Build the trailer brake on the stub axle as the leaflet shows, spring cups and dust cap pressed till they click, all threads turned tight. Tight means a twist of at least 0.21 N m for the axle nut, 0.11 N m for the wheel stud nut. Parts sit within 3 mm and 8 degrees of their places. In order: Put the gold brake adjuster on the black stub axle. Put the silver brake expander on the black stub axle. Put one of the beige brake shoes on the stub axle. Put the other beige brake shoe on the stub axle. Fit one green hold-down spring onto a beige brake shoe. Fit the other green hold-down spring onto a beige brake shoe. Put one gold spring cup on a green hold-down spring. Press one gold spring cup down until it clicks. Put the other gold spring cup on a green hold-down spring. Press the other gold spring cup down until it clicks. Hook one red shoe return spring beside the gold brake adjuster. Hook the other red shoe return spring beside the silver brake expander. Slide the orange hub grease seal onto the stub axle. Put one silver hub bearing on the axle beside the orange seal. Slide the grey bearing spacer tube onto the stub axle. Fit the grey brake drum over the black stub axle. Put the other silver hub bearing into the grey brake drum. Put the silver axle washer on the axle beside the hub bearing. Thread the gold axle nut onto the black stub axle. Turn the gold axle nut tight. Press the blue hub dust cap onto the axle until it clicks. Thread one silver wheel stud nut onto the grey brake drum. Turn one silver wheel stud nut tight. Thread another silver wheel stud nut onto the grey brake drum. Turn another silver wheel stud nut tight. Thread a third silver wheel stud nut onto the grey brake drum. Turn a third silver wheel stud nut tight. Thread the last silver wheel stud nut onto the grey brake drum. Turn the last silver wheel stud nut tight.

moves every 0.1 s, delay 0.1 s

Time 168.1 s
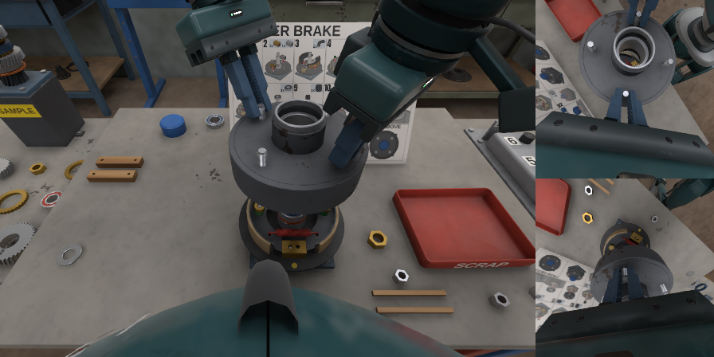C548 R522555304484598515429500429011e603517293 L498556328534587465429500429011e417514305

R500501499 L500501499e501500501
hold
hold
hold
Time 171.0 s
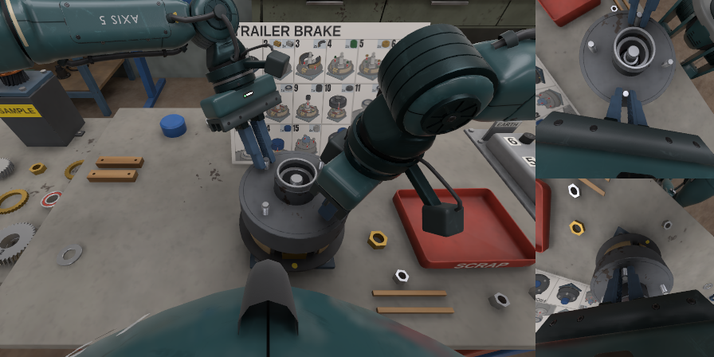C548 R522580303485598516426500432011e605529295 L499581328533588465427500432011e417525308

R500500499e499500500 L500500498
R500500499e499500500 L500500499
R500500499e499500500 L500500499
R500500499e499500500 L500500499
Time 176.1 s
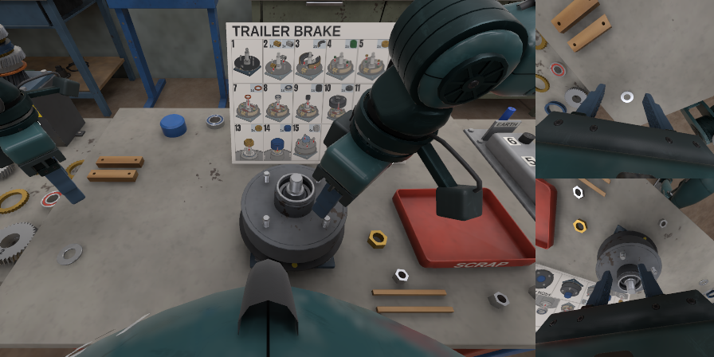C548 R522574303485597516426500432046e605526295 L415587321501600499573499431067e370525262

B494503466
B492505453
B491506442
B490507434
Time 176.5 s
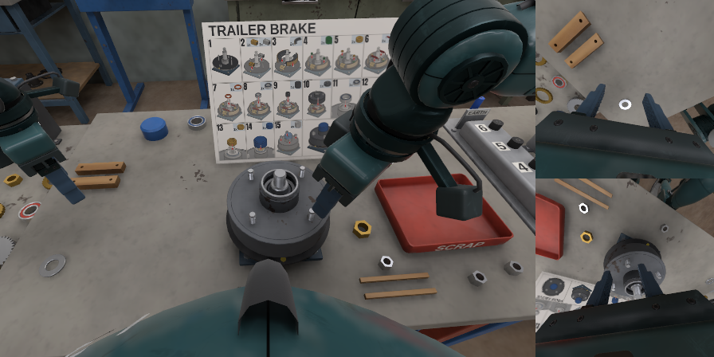C548 R522574303485597516426500432046e605526295 L415587321501600499573499431067e370525262

B490507430
B490507430
B490507430
B490507435
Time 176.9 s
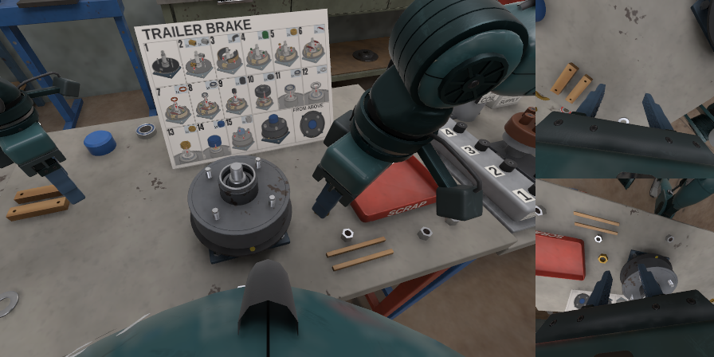C548 R522574303485597516426500432046e605526295 L415588321501600499573499431067e370525262

B491506442
B493505453
B495503466
B497502479
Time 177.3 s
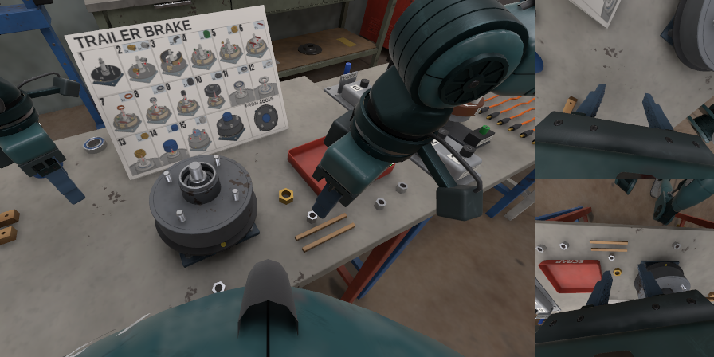C548 R522574303485597517426500432046e605526293 L415587321501600499573499431067e370525263

hold
hold
L495501503 B500500500
L488502506500499500500
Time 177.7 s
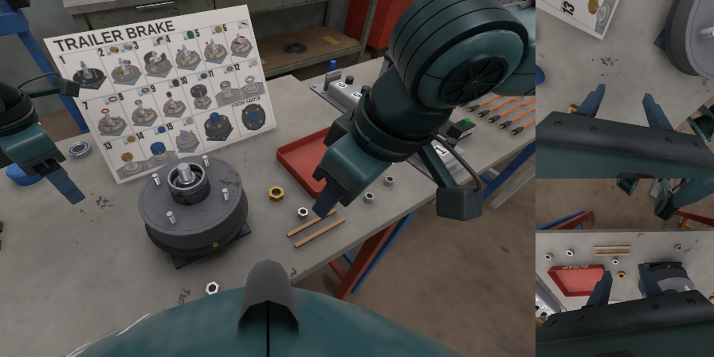C548 R522574303485597516426500432046e605526295 L415588321501600499573499431067e370525262

L478505511501495499500e497510496
L469508517502491499500
L459511525502486498500
L454512533503481498500
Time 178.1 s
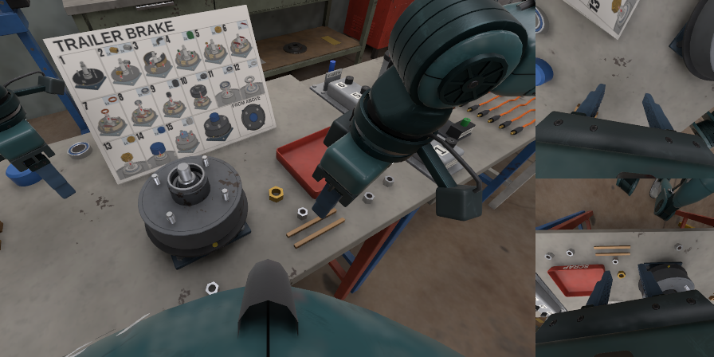C548 R522574303485597516426500432046e605526295 L406590326502600501578499437067e369529260

L455513541504478498500
L460513548505476499500
L471513554506476499500
L481513557506477500500
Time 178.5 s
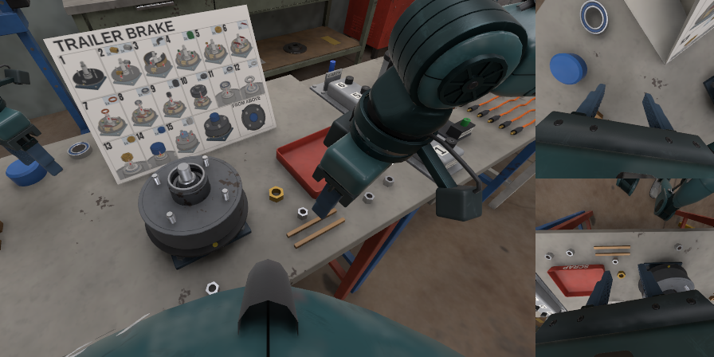C548 R522574303485597516426500432046e605526295 L386596343504600507594499465067e371529267

L489512553504481500500e527501544
L495511548504485500500
L497510538503490500500
L499510527502494500500
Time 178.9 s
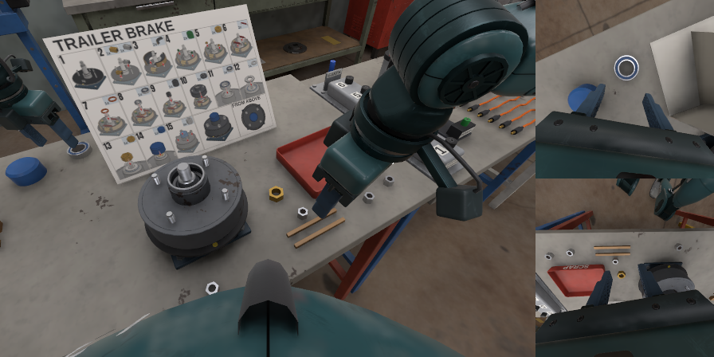C548 R522574303485597516426500432046e605526295 L380601368501599514600499495067e385532289

L500510517
L501508507501499501500
L501505502
hold
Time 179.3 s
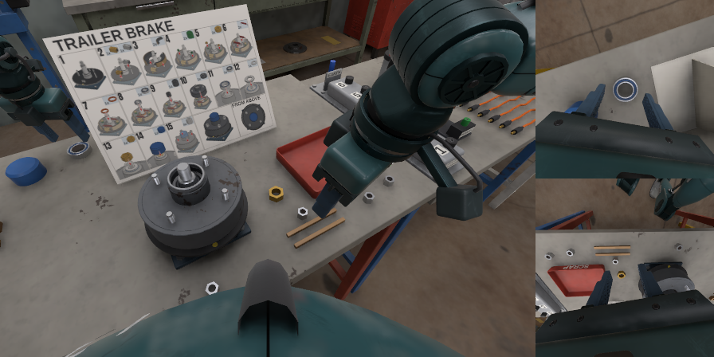C548 R522574303485597516426500432046e605526295 L379605374500599515600500499067e389535293

L500500500
hold
hold
hold
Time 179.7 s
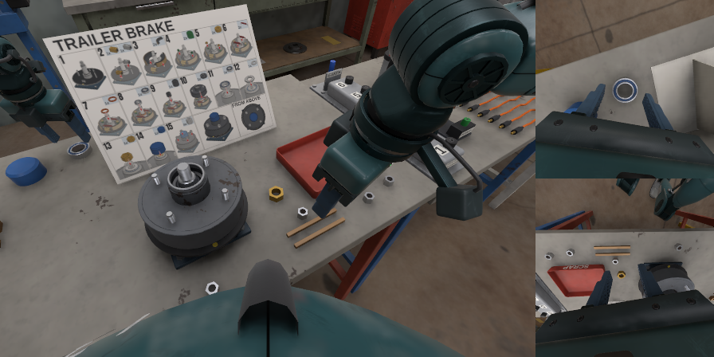C548 R522574303485597516426500432046e605526295 L379605374500599516600500499067e389535293

L501503499
L501508498
L501513498
L501515499
L501512499
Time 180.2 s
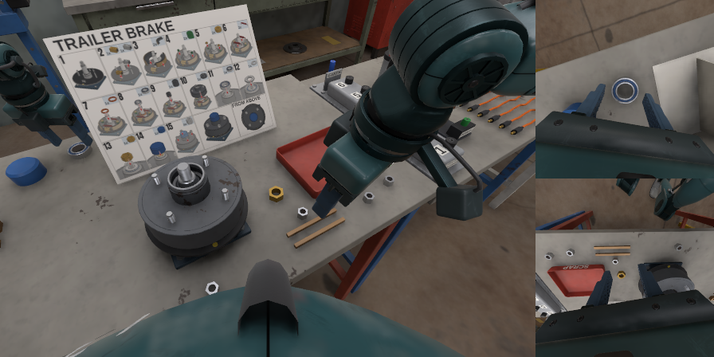C548 R522574303485597516426500432046e605526295 L380609373500599516600500499067e389536293

L500507500
L500503500
hold
hold
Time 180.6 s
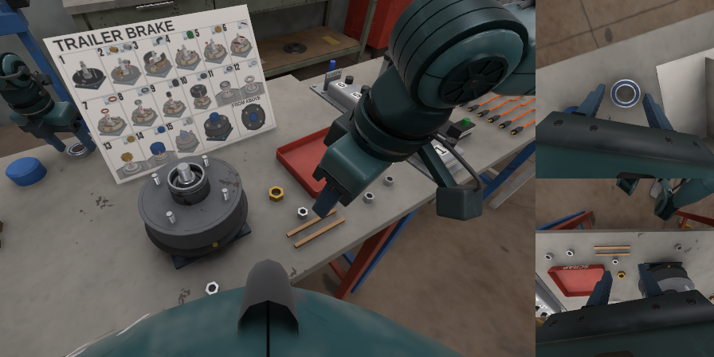C548 R522574303485597516426500432046e605526295 L380612373500599516600500499067e389538293

hold
L500500500500500500480
hold
hold
hold
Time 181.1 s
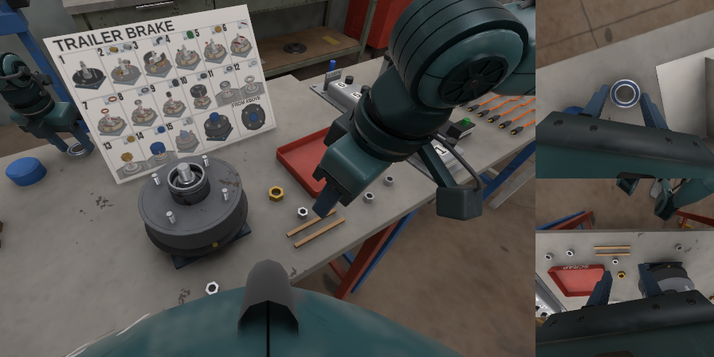C548 R522574303485597516426500432046e605526295 L380612373500599516600500499052e389538293

hold
hold
L500498499
L500493499
L503486493
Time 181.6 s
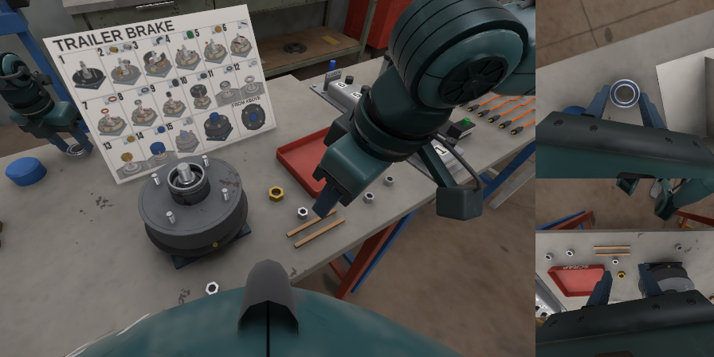C548 R522574303485597516426500432046e605526295 L380611373500599516600500499051e389537292

L509480483
L515476471
L522474461
L529474457
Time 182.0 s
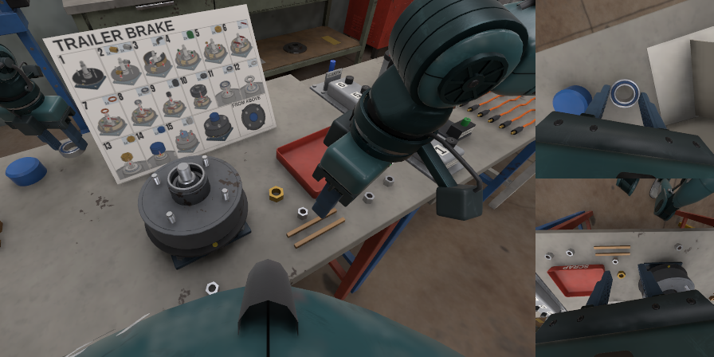C548 R522574303485597516426500432046e605526295 L385603364500599516600500499051e382531284

L537474459499500500500
L543474465
L547473470
L550473474
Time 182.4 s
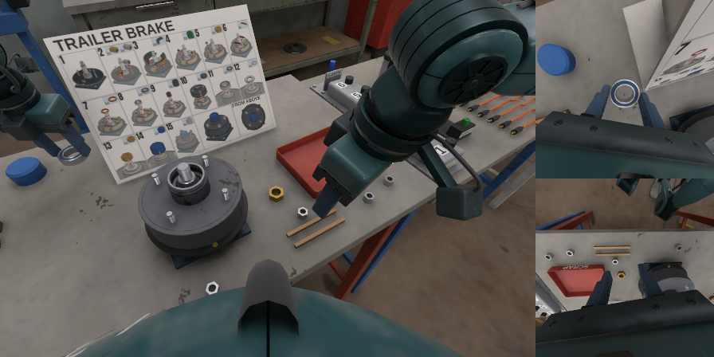C548 R522574303485597516426500432046e605526295 L402591347500599516600500499051e374527270

L552474478
L554474480499505500500
L554475481499514500500
L550477483500526500500
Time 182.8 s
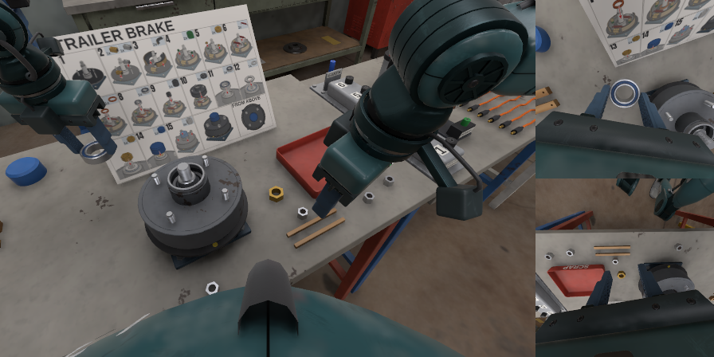C548 R522574303485597516426500432046e605526295 L428578336501599516599501490051e376520273

L543480486500538499500
L537483488499545499500e510490511
L534486488499547500500e511491512
L533487489500545500500e511494513
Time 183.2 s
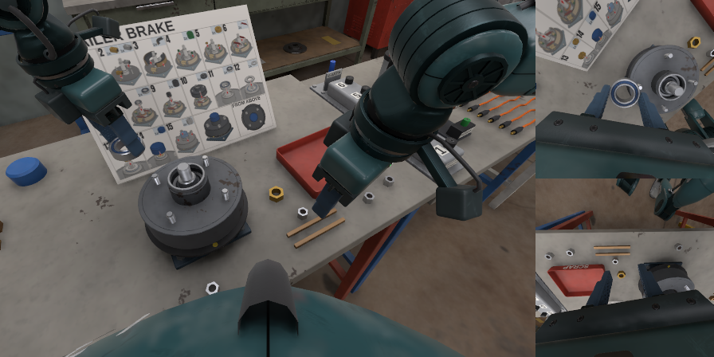C548 R522574303485597516426500432046e605526295 L443572331509599512580500439051e380517277

L533488488500544499500e512495514
L531491489500540499500e513495515
L529494489500535499500e514496515
L525498491500528500500
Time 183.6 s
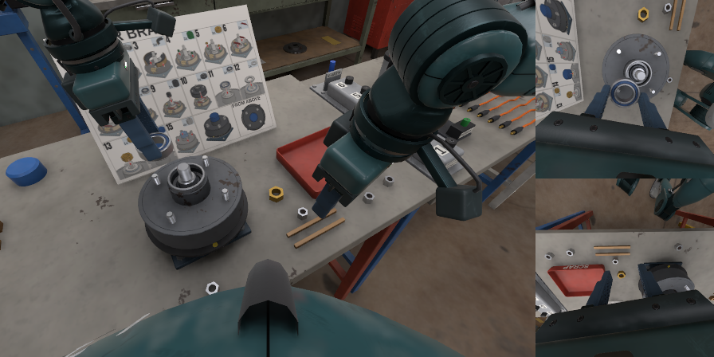C548 R522574303485597516426500432046e605526295 L458567326515599504528500404051e385515283

L521504492500521500500
L514508495500513499500
L506509497
L501507499500501500500
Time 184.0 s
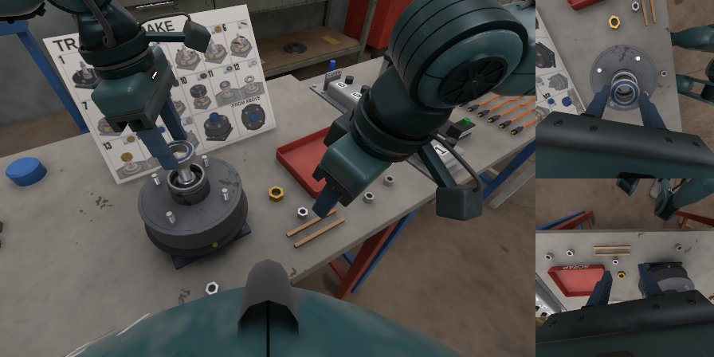C548 R522574303485597516426500432046e605526295 L466569323516599500500500400051e390514288

hold
hold
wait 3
L500501500
L501502500
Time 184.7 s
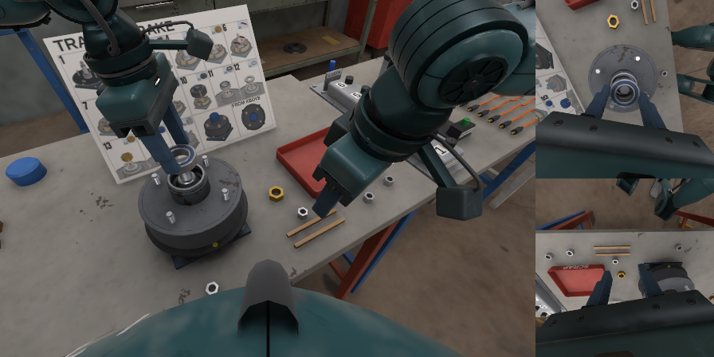C548 R522574303485597516426500432046e605526295 L466571323516599500500500400051e390515289

L501503500499500500500
L500505500
L500507500
L500509500
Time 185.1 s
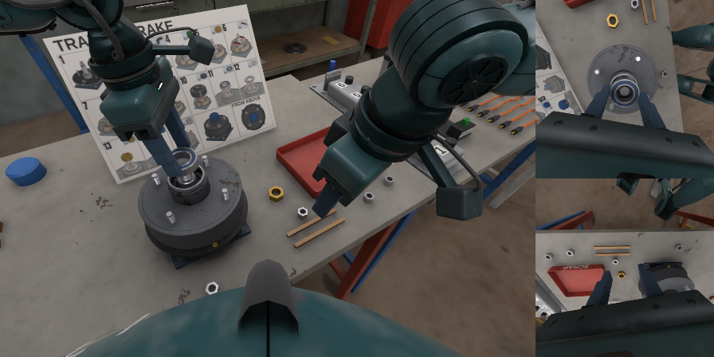C548 R522574303485597516426500432046e605526295 L466573323516599499500499400051e390516289

L500510500
L500509500
L500509500
L500510500
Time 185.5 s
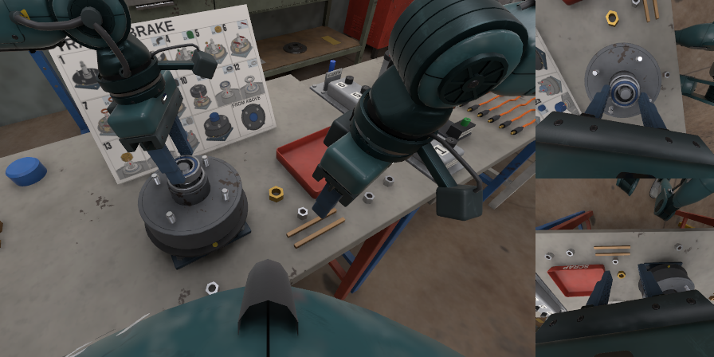C548 R522574303485597516426500432046e605526295 L466577323516599499500499400051e390518290

L500508500
L500506500
hold
hold
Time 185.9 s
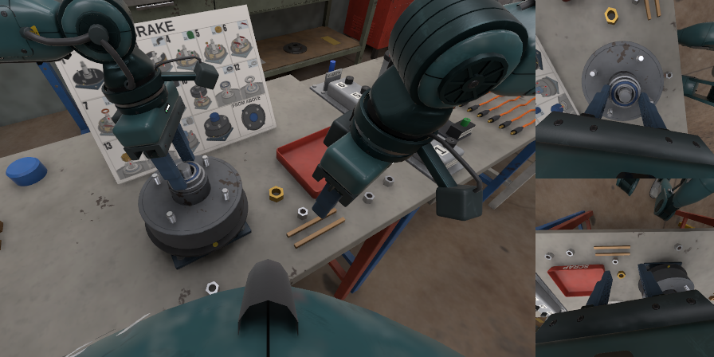C548 R522574303485597516426500432046e605526295 L466580323516599499500499400051e390519290

hold
hold
L500500501501500500510
L500500501501500500508
L500500500500500500500
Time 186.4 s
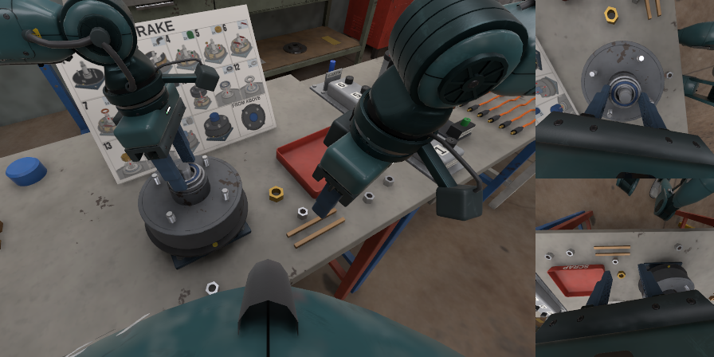C548 R522574303485597516426500432046e605526295 L466580323515599499500499400055e390519291

hold
L500499500500500501500
L500499500500500503500
L500498500500500506500
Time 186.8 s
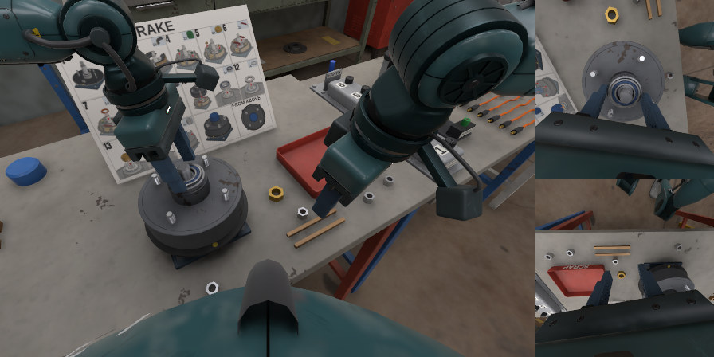C548 R522574303485597516426500432046e605526295 L466580323515599500500500400059e390519291

L500497500501500509500e515485507
L500497500501500510500
L500497500500500507500
L500498501500500504500
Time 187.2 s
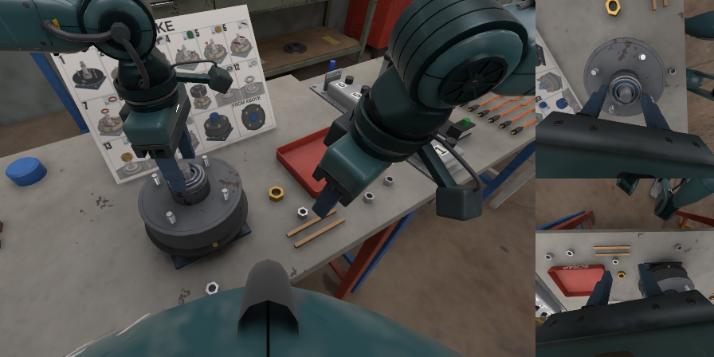C548 R522574303485597516426500432046e605526295 L466579323503600500500500400059e396514293

hold
hold
L500500499500500500519
hold
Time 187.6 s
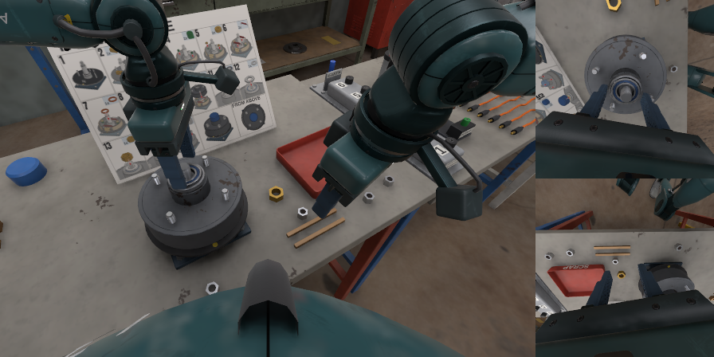C548 R522574303485597516426500432046e605526295 L466579323499600500500500400059e398513294

L500500500
hold
L500501500
L500505500
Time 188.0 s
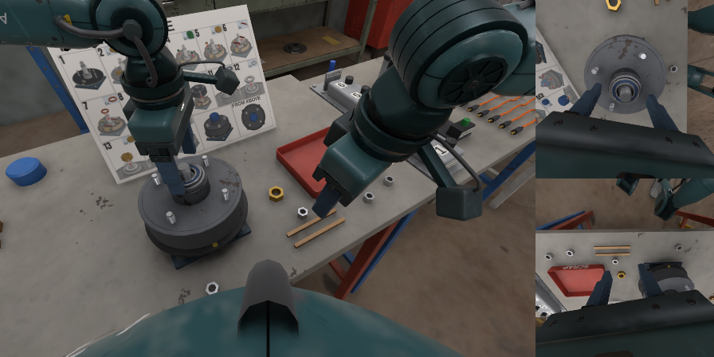C548 R522574303485597516426500432046e605526295 L466578323499600500500500400078e398513294

L499509500
L499512500
L500514500500500499500
L501512500
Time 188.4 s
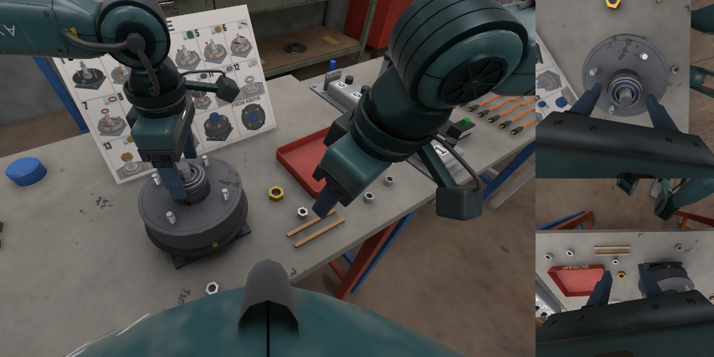C548 R522574303485597516426500432046e605526295 L466582323499600500499500400078e398515295

L500508500
L500504500
hold
hold
